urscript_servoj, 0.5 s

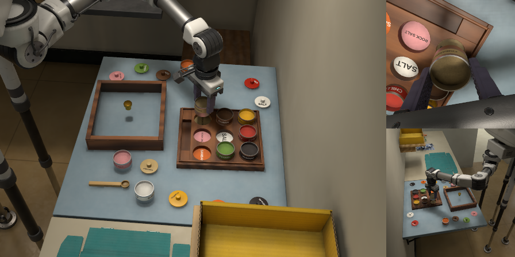R joints -48 100 97 106 81 80 93, 725 -44 89, -1 -1 -100, -50 87 0, 51. Torso joints 659. Base. Camera 573 -955 1026, 9 65 -75, 99 -11 2
servoj([-0.8313, 1.7514, 1.6977, 1.8570, 1.4220, 1.3972, 1.6167])
rq_move(137)
set_torso([0.659])
set_base([0.000, 0.000, 0.0000])

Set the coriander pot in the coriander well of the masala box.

servoj([-0.8231, 1.7178, 1.7397, 1.8477, 1.4631, 1.3654, 1.6159])
rq_move(158)
